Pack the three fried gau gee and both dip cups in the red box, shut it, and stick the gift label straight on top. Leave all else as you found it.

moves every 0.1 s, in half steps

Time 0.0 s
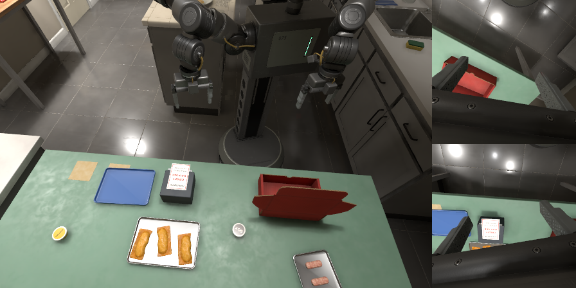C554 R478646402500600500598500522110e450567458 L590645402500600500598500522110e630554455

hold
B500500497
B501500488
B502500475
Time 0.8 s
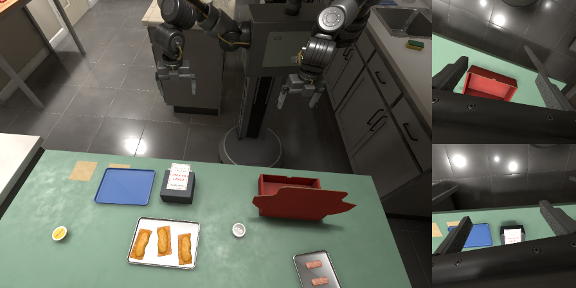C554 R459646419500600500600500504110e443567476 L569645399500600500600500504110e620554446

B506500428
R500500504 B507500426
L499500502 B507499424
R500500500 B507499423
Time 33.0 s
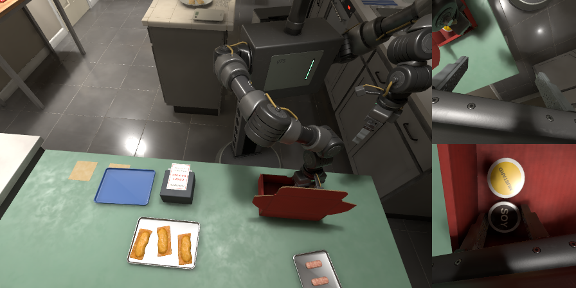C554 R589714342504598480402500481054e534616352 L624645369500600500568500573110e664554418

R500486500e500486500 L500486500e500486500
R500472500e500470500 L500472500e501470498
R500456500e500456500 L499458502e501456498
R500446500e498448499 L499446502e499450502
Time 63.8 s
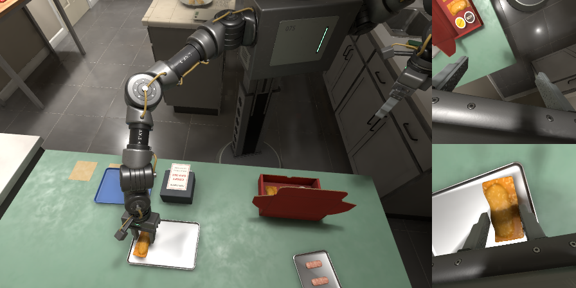C554 R439705297494594466402500518048e445606373 L624614369500600500568500573110e664523418

R602446564501498498500
R611452567501496498500
R613456568501496498500
R615458570501496498500
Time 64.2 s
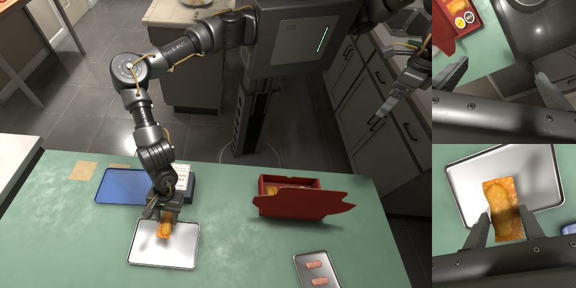C554 R459695310495594466401500516048e437598380 L624614369500600500568500573110e664522418

R616460571502496497500e500476500 Le501500498
R615464572502496497500e510480488
R618468572501496498500e525480473
R620476568500496500500e541484460
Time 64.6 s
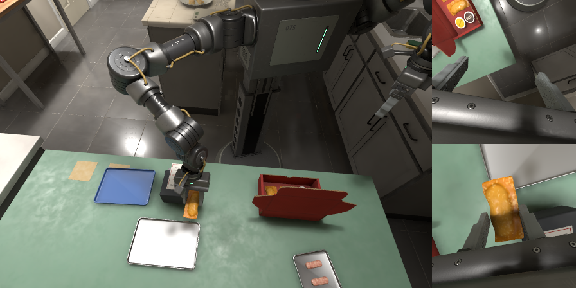C554 R482688324497594466401502513048e439594379 L624614369500600500568500573110e664523418

R622482565501496498500e561482439
R626490560503496499500
R629496550502496501500
R634504539
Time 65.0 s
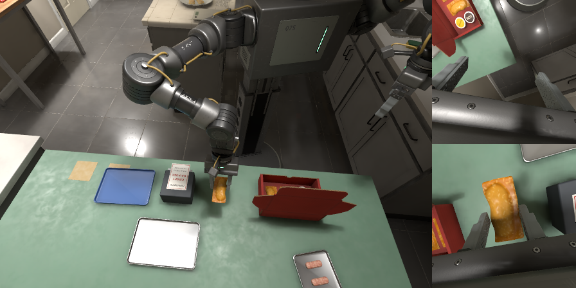C554 R506685336498594466401502511048e454592365 L624614369500600500568500573110e664523418

R636512529502498501500
R637518517502496501500e653506430
R637522505e657512442
R636526500e654516457
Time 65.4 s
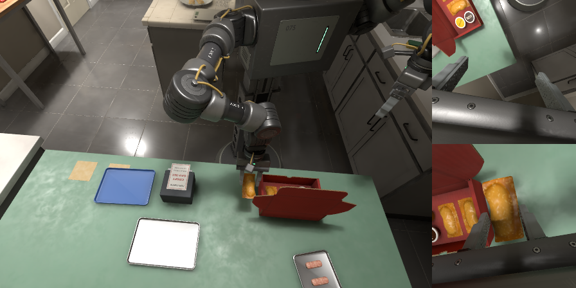C554 R533688340498594466400501509048e484593351 L624614369500600500568500573110e664522418

R632528495500500500500
R622528488
R607530489
R580528490
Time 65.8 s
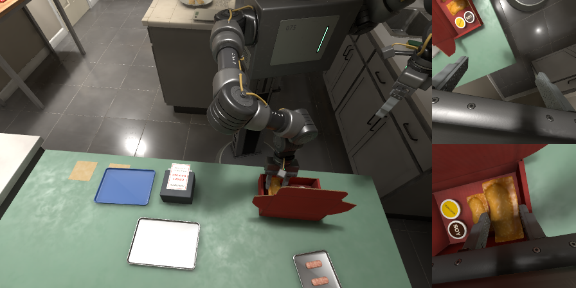C554 R558694338497594466400500509048e510598348 L624614369500600500568500573110e664522418

R551522495
R524512496
hold
hold
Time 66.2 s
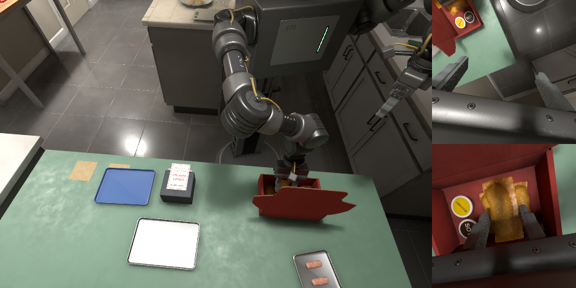C554 R565697338497594466400500509048e517601348 L624614369500600500568500573110e664522418

hold
hold
R501522498
R503544499499500502500
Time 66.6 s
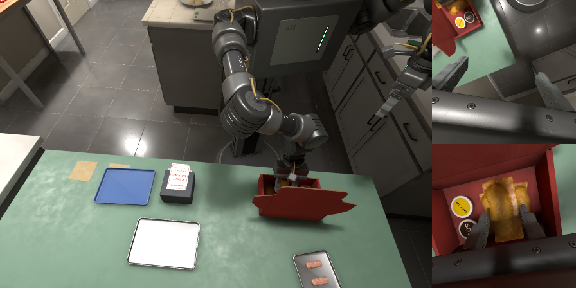C554 R565698337498594466400501509048e516602348 L624614369500600500568500573110e664522418

R502558501
R502552501
R499544502
R500532500500500500506
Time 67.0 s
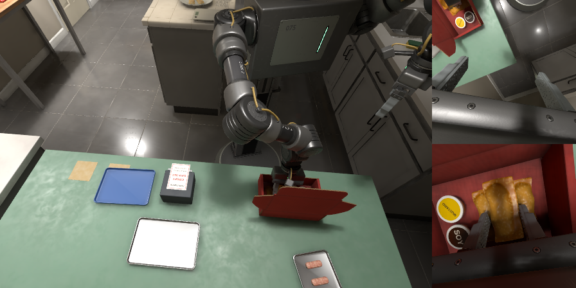C554 R565709337497594466400500509048e518610349 L624614369500600500568500573110e664522418

R500516500
hold
R500500500
hold
hold
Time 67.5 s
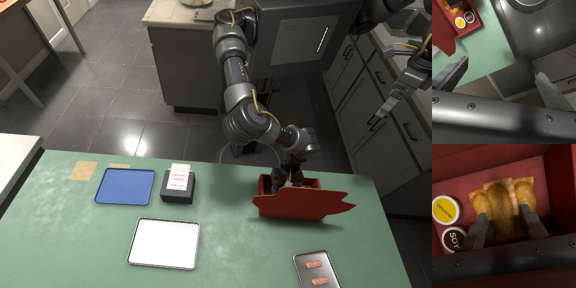C554 R565711337497594466400500509054e518612349 L624614369500600500568500573110e664522418

R500480500
R500458500e499464494
R502434501e497448493
R498420506499498497500e485438493
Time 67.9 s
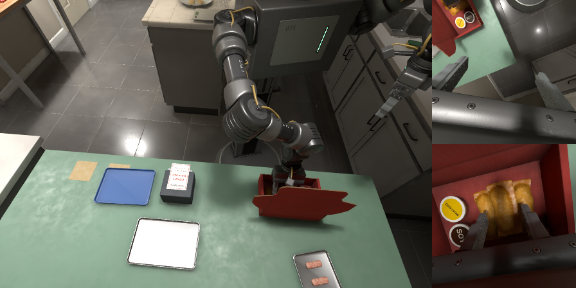C554 R565704337497594466400500509054e518606349 L624614369500600500568500573110e664523418

R499418528505494482500
R498426551510488466500
R496440569513486458500
R494452575513486458500
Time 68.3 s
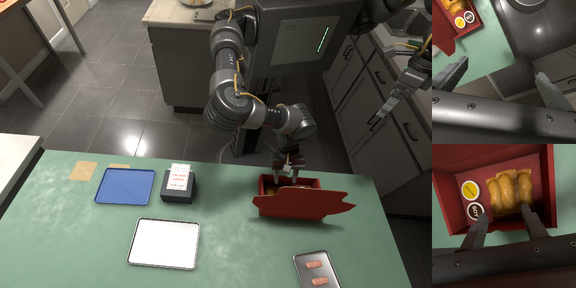C554 R565689346516594471402518503054e501598348 L625614369500600500568500573110e664523418

R495464563509488468500
R498474544507492478500
R502488523
R503496509502498497500
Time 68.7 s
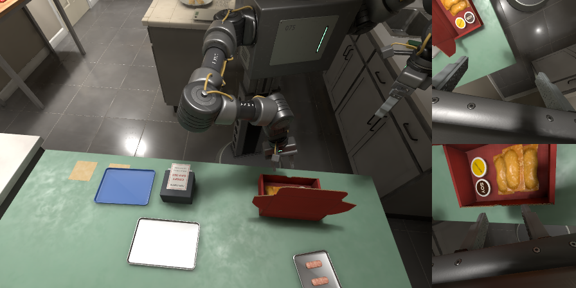C554 R564684355533592477406534498054e487599350 L624614369500600500568500573110e664523418

hold
hold
hold
hold
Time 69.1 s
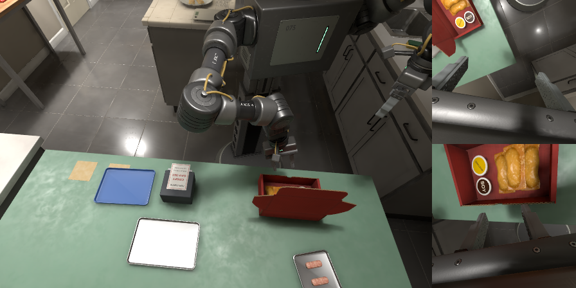C554 R564684356533591477406534498054e487599350 L624614369500600500568500573110e664523418

B499500499
B495500490
B488500473
R496498502 B480501455
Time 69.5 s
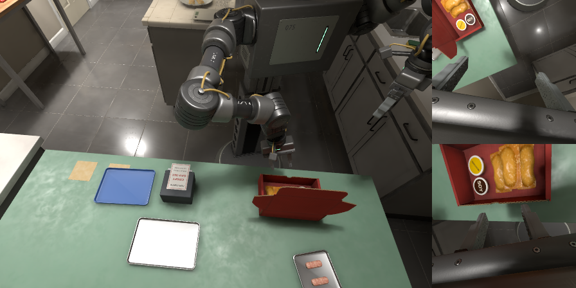C554 R561684357532592476406533501054e483599355 L621614369500600500570500571110e662523417

L491496506 B473501441
R491496506 B470502437
L494496506 B471502438
L502500501 B475501447
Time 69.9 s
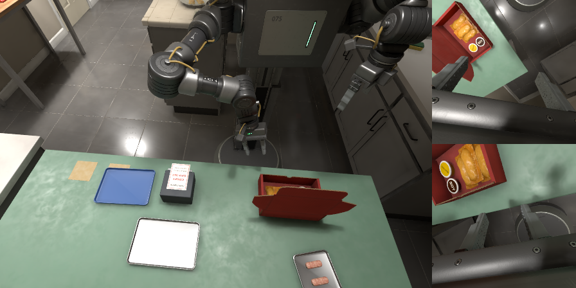C554 R537684374528591470408534518054e461599385 L598613375500600500582500557110e648523413

B482501462
B490500480
L507504493
R503502495
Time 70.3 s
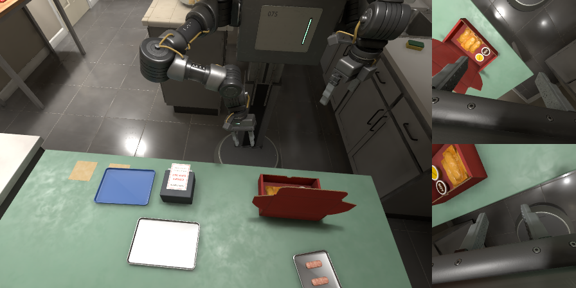C554 R529684382526591468409534525054e453599399 L591614378500600500586500551110e642523413

hold
hold
hold
hold
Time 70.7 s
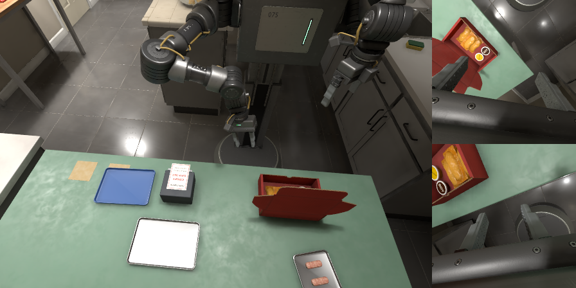C554 R530684381526591469409534525054e454599398 L591614377500600500586500551110e643523413

hold
L501500498
hold
hold
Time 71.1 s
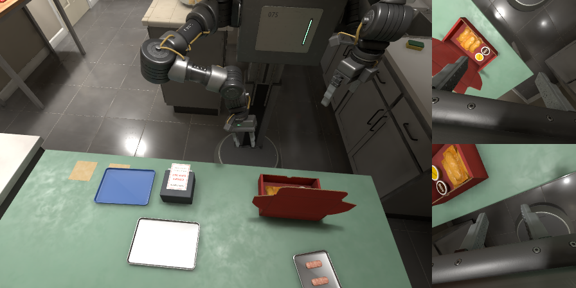C554 R530684381526591469409534525054e454599398 L591614377500600500586500551110e643523413

R501498498500498500497 L501502498500498500460
R501490479498490503496 L505512484501492503460
R504480457497478508500 L511526464501484506460
R507462433497460512497 L518542435502472508460e522546452
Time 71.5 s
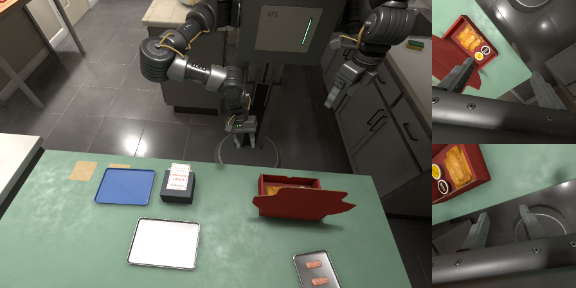C554 R530682378526592469407532518050e454598398 L592616375498600500583501555084e644525410

R512448419496446517500 L527556415503460509460e528568435
R514440416495438518497 L532562399506450513460
R515436422495436516500 L534564393507442514470e535590432
R513434428493434515497 L535564391509438515500e531594437
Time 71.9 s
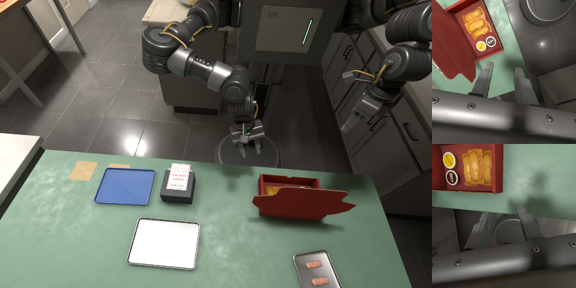C554 R532671361526594477405521479044e459588396 L598627356489599503561504579027e650540397

R510434433493434515500 L535566394509438515500
R505434434494432513497 L535570394510440514500
R503438433495432511500 L532572395510446514500
R497444427493432510497 L530580398510458511500e477598451
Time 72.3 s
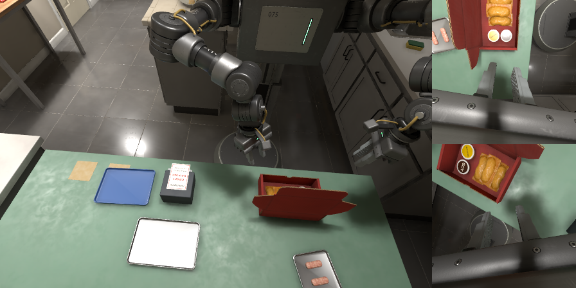C554 R534658348526595486423512437038e468577394 L605641335478598504524501597026e652557387

R493456422492432509500 L527584403507470507500
R487476413493432507497 L523584417504484505500
R482500410494434506500 L517576430
R484530414493436503497 L508562451
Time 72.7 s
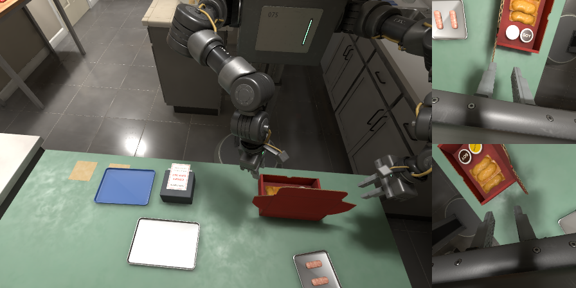C554 R532653331526596494459506409032e484573390 L610658318474596505510498599026e642576379

R491552425493442503500 L503544469498500499500
R498556451493454503497 L500522486
R504546476494470501500
R503528495497484501500 L497498501
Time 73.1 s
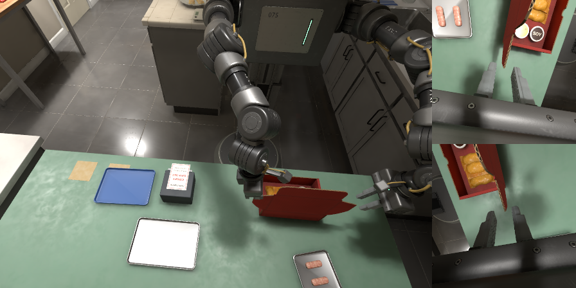C554 R532662320526597500491502400026e502583386 L611664313474597504510498599026e637582377

hold
hold
R500502500
R501502498
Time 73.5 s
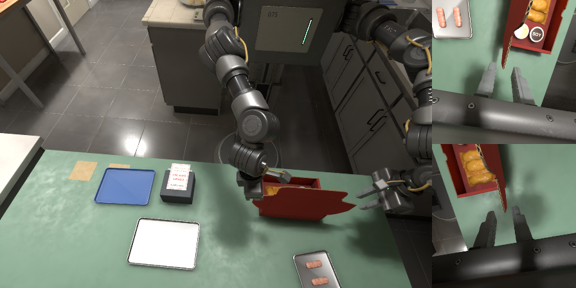C554 R531663321526597500493502400026e503584386 L611664314474597504510498599026e636582377

hold
hold
R503510502 L498510503
R505520503497502501500 L495520504
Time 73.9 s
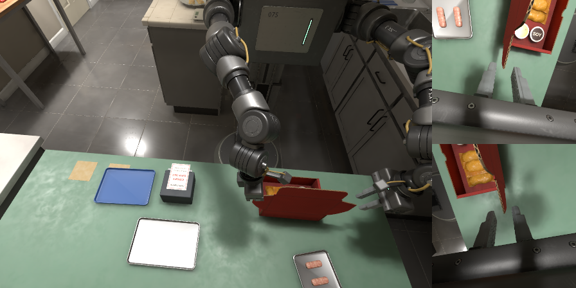C554 R532664320526597500493502400026e503584386 L611664314474597504510499599026e637583377

R508532503 L492532505
R509534501500502500497 L492534505497500501497
R510536499500500500496 L491538503
R510534499500500500500 L492534502
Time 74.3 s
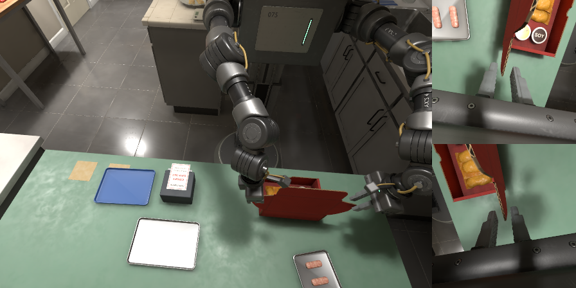C554 R534671321526597499492501400022e503588386 L609671314474597503510500599023e638586376

R509528501500500500497 L494528501500500500497
R504522500 L494520501
R502512501500500500497 L496510502500500500497
hold
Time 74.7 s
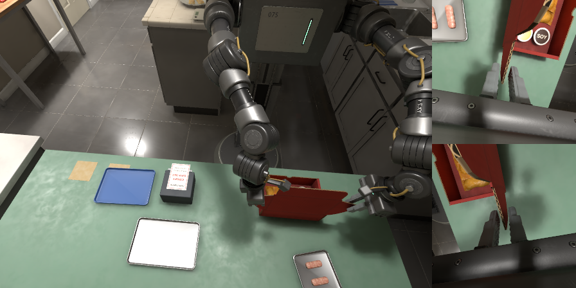C554 R535676321526597499492501400016e505592386 L608675315474597503510499599017e637589376

R500498500500500500497 L500500500500500500497
R500498500
R500500500500500500497 L500500500500500500497
R500500500
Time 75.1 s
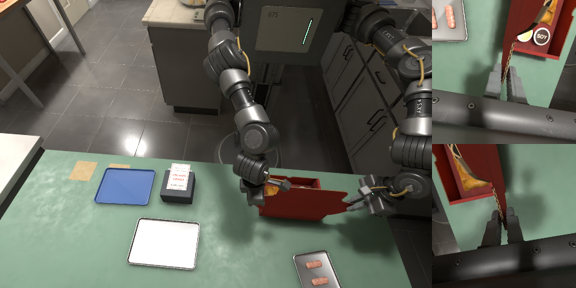C554 R535675321526597499492501400010e505592386 L608675315474597503510499599011e637589376

R500500500500500500497 L500500500500500500497
hold
R502498501500500500497 L499498502500500500497
hold
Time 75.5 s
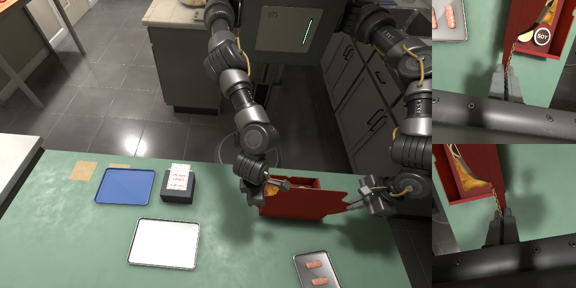C554 R535675321526597499492501400002e505592386 L608675315474597503510499599003e637589376

hold
R501500503498504499500 L499500502500498500500
R501502510496516500500 L501500510497484501500
R502502518493532500508 L500502519494468501508
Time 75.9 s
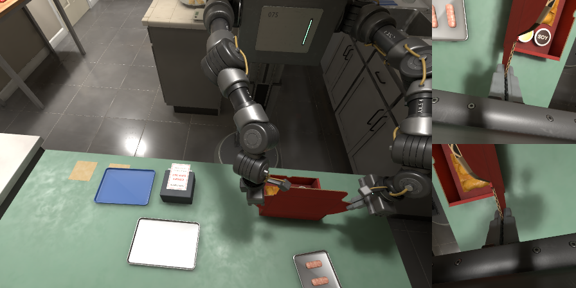C554 R535675321525597497488500401002e502591386 L608675315474597501506500600002e639588376

R506502528488546500500 L500502529491452503500
R508504532488556497500e412488510 L498504532488444504500
R511504531486560496500 L494504534487438508500
R514506530485562493500 L491504532486436510500
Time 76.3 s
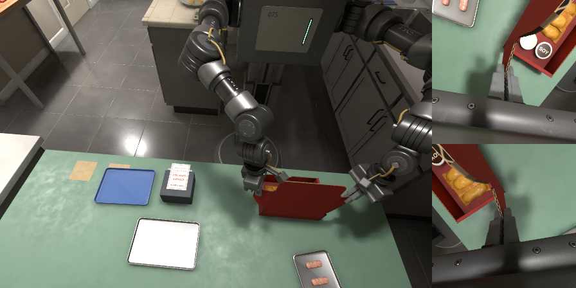C554 R536676327521595479454491412003e485588387 L608676321476596484470509595003e659588380

R516506530487562491500 L489506531488436511500
R518508528487562491500 L488506530487438513500
R519510526485562490500 L485508531487438513500
R521512526486562489500 L484510528487438516500
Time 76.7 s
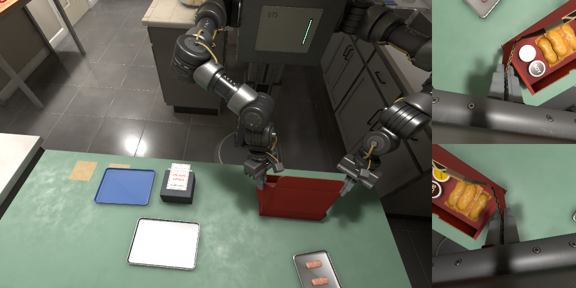C554 R539677332514591462421487441003e480591388 L606677327480591464432513572003e668592383

R524512522486562489500 L481512526489438517500
R523514520485560486500 L480512523489438517500
R522514517484560485500 L480512520488440518500
R523514515484558485500 L479512517488442518500
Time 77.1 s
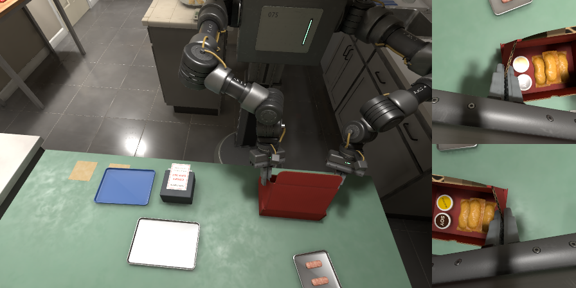C554 R543679336504585448402492480003e486596387 L602679332488586450407508536003e666597382

R523516515482554484500 L479514517485444519500
R521520516477548485500 L482516517480450520500e454524487
R515532521463530490500e558542499 L490530522464470515500
R508542529451512499500e568540499 L496540528450488511500
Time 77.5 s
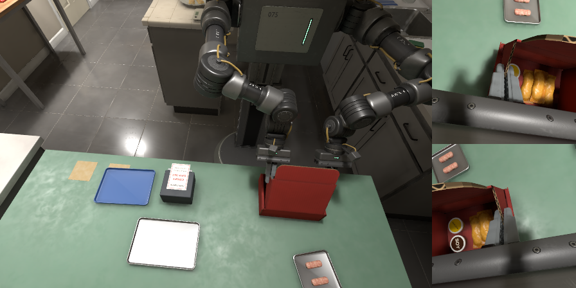C554 R547682339493574434401502512003e497603386 L599682335496575434400498504003e659603380

R503544525455502504500e569542504 L500540529453498506500
R502534518465500503500 L501532520463500502500
R501520510482498502500 L502518508478500500500
R500512504492498502500
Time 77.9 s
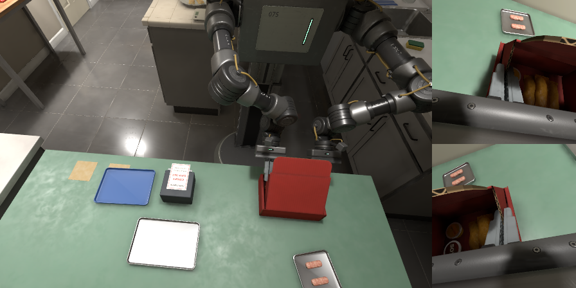C554 R548688343492555417401504512003e508611387 L599688339495554416400496504003e657611380

hold
L500500500
R500502500502500501500
hold
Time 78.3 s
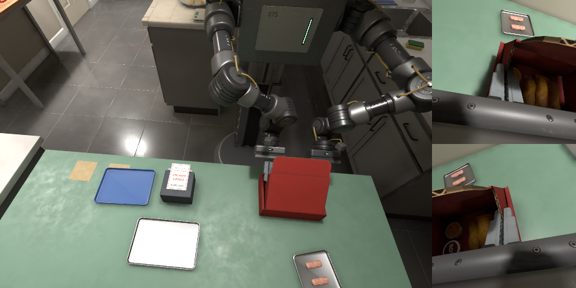C554 R548688343492554416401504512003e508611387 L599688339495554416400496504003e657611380

hold
R499504502500500500515
hold
R500502500
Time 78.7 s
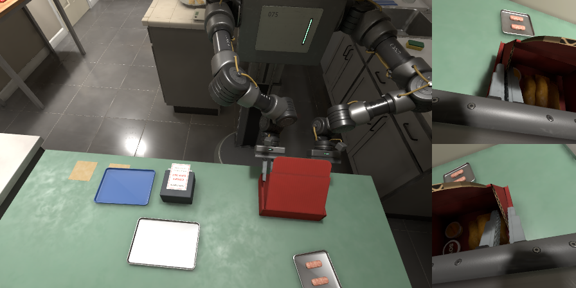C554 R548688344492554416401504512018e508611387 L599688339495554416400496504003e657611380

hold
R501494510507500500500e501486498
R503482528517500499500e506458494
R494472542527500499500e495426492 Le504506500
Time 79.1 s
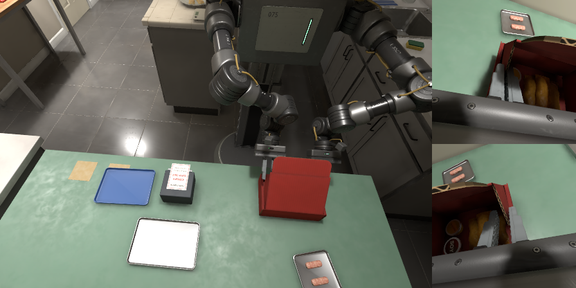C554 R548687346492558419401504512018e509608386 L599688339495554416400496504003e657611380

R478468548537500498500e475404491
R460474543541500491508e428410496
R450484532537500479500e378442504
R454492520531498463500e333482515
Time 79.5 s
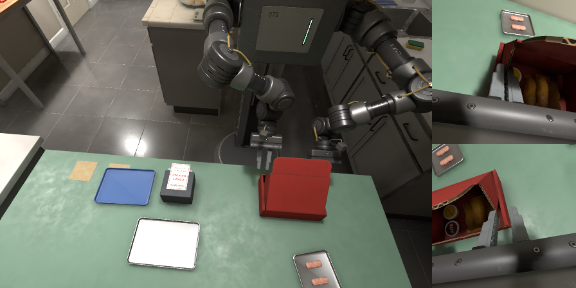C554 R542682354497577436401507513026e497593386 L599688339495554416400497504003e658612381

R465496513528500446500e304514537
R476494508527500436500e300534559
R484490506526500434500e323546571 Le498498499
R488486504525500435500
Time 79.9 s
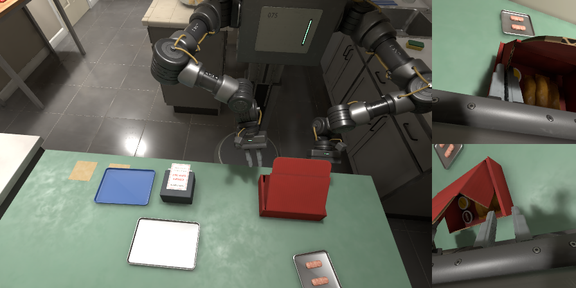C554 R537681356528583451410541518026e460597395 L599688339495554416400497504003e658612381

R488484500526500434500
R489484498528500435500
R489482495531500434500
R490478493531498437500
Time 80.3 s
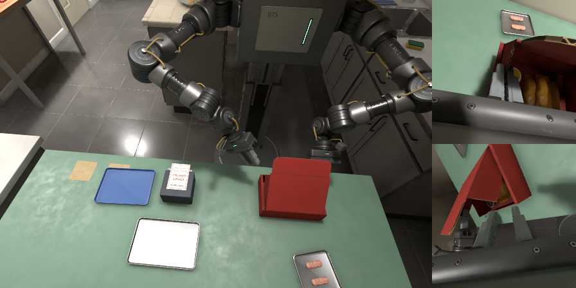C554 R535678356562571467435570530026e441607408 L599688339495554416400497504003e658611381

R491478492533498438500
R495476490533496438500
R499476487535496439500
R505476484534494441500
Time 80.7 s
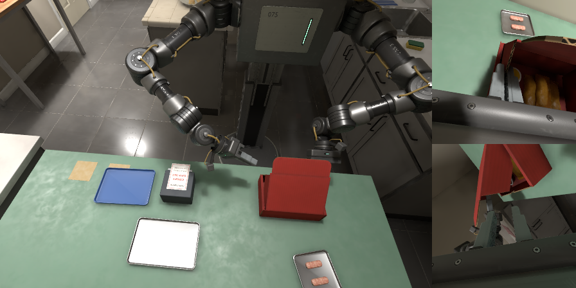C554 R534673354587545482467582547026e436618414 L599688339495554416400497504003e658611381

R513476484534492441500
R520476484535490442500
R523476484535488442500
R526480489531488449500
